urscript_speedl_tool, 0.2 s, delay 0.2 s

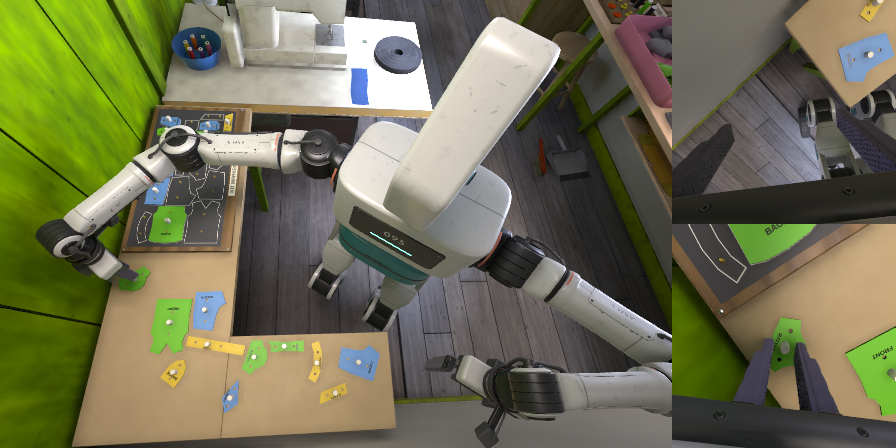R -496 903 234, 1 100 1, 79 0 -61, 26. L 335 759 -36, 0 100 0, -86 0 51, 128. Base. Camera 958, 8 91 40, 100 -9 0

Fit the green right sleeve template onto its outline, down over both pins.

speedl(in_tool([-0.007, 0.003, 0.056, 0.00, -0.01, -0.03]), a=5) # right
rq_move(203) # right
speedl(in_tool([0.000, 0.000, 0.000, 0.00, 0.00, 0.00]), a=5) # left
rq_move(0) # left
set_base([0.000, 0.000, 0.00])
